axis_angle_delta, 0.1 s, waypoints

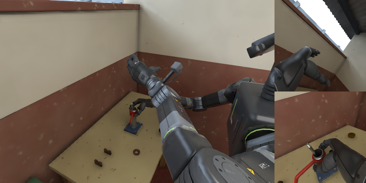R 587 -106 137, 51 56 -65, 73 -69 -2, 64, tips 14 7 124, 23 86 125, 7 86 126, -10 40 66, -22 39 59. L 467 33 519, 25 -97 -2, -90 -23 -38, 96, tips 15 12 123, 21 -106 124, 4 -106 125, -13 -107 122, -28 -104 102. Base. Camera 246 612 724, 35 -80 -49, -91 -41 2

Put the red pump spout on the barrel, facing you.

right position: 0.0 0.0 0.0; rotation: -0.06 0.12 0.99 0.8; gripper: 5.2; thumb: 0.1 0.5 0.0; index: 0.0 -0.6 0.0; middle: 0.0 -0.5 0.0; ring: 0.0 0.1 -0.1; little: 0.0 0.0 -0.1
left position: 0.0 -0.1 0.0; rotation: 0.78 -0.22 0.58 0.2
base: 0.0 0.0 0.0
